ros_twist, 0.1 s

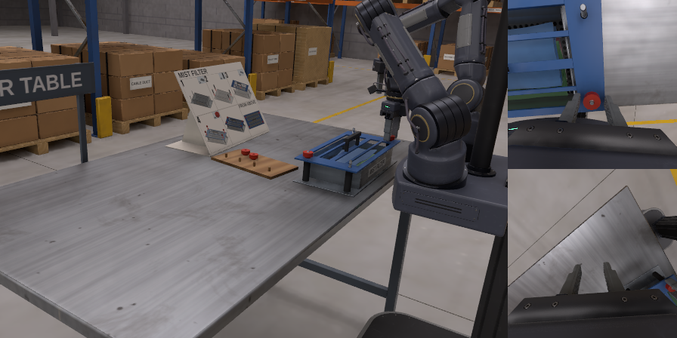R 390 -414 192, 0 0 -100, -82 57 0, 39. L 270 -161 92, 1 -2 -100, -17 -98 2, 42. Base. Camera -144 1409 491, 49 -81 -33, -85 -53 5

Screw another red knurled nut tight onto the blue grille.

right_twist: {linear: {x: 0.000, y: 0.000, z: 0.000}, angular: {x: 0.00, y: 0.00, z: 0.00}}
right_gripper: {position: 0.039}
left_twist: {linear: {x: 0.003, y: 0.002, z: 0.000}, angular: {x: 0.01, y: 0.04, z: 2.24}}
left_gripper: {position: 0.042}
cmd_vel: {linear: {x: 0.000, y: 0.000}, angular: {z: 0.00}}
